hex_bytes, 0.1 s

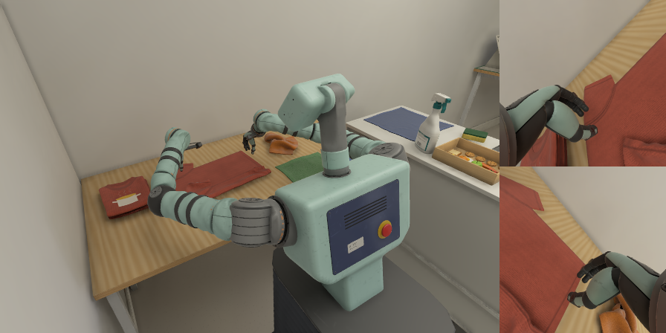R -25 661 1146, 0 100 0, -56 0 83, 29, tips 13 18 104, 18 60 105, 3 60 105. L -323 661 1026, 0 100 0, 56 0 -83, 27, tips 13 -19 104, 18 -59 105, 4 -59 106. Base. Camera 1523, -2 55 84, 100 4 0

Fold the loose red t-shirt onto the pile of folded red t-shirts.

8017F77FA800800800A388008008008008008008008008007FF8097F9800800800A8080080080080080080080080080088E800800
